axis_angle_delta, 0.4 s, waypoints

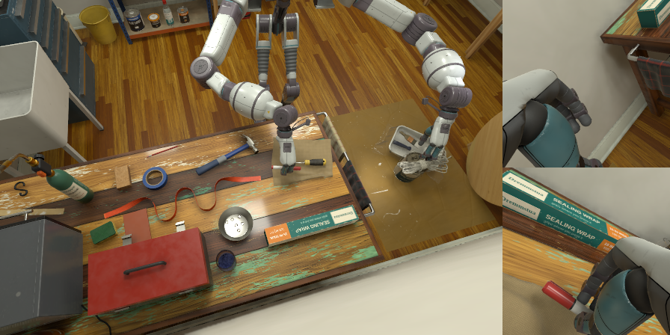R 900 -79 84, 4 0 -100, 100 -7 4, 10, tips 21 41 153, 30 72 154, 5 71 155. L 868 552 121, 2 -1 -100, -98 21 -2, 50, tips 21 -23 153, 30 -93 154, 6 -93 155. Base. Camera 1440 -279 1192, -44 3 -90, 7 100 0

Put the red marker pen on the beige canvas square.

right position: -2.4 6.2 0.0; rotation: -0.75 0.66 -0.02 0.5; gripper: 0.0; thumb: 0.1 1.4 -0.4; index: 0.0 -0.7 -0.2; middle: 0.1 -0.7 -0.3
left position: 0.0 0.0 0.0; thumb: 0.0 0.0 0.0; index: 0.0 0.1 0.0; middle: 0.0 0.1 0.0
base: 0.0 0.0 0.0
